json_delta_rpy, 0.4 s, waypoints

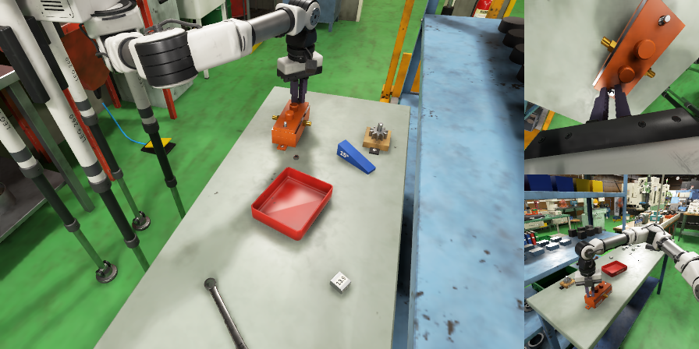R 691 89 67, -1 -1 -100, -76 -65 1, 12. Base. Camera 820 -701 536, -21 69 -69, 96 26 -4

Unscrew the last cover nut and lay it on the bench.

{"arm": {"position": {"x": 0.8, "y": 0.1, "z": 0.0}, "rotation": {"roll": 0.0, "pitch": 0.1, "yaw": 50.1}, "grip": 0.07}, "base": {"forward": 0.1, "left": 0.0, "turn_left": 0.0}}
